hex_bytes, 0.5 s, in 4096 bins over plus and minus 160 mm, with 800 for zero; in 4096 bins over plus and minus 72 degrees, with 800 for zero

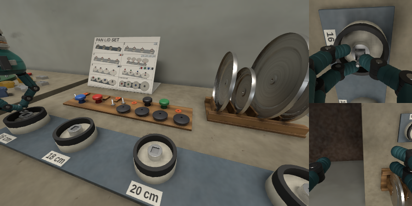R 463 -104 -31, -1 100 0, -95 -1 30, 80, tips 0 -49 145, 12 48 147, -12 48 147. L -392 162 281, -1 100 -10, 40 9 91, 4, tips 0 7 141, 12 -21 147, -12 -9 144. Base. Head 18 29. Camera 234, 0 48 88, 100 0 0

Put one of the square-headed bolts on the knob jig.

8008008008008008005CE80080080080080080080080080080581088C800800800FBD800800800800800800800800800800800800800800
